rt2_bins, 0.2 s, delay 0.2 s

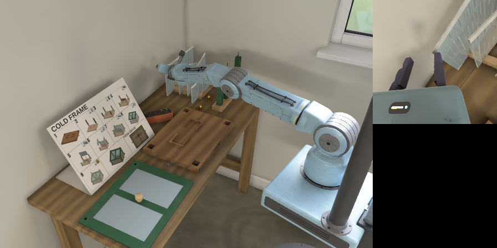R 945 -123 179, 88 -37 -31, -47 -79 -39, 46. Base. Camera -173 989 1018, 53 -59 -60, -75 -66 -1

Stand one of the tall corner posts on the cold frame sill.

0 130 125 127 128 128 128 92 128 128 128
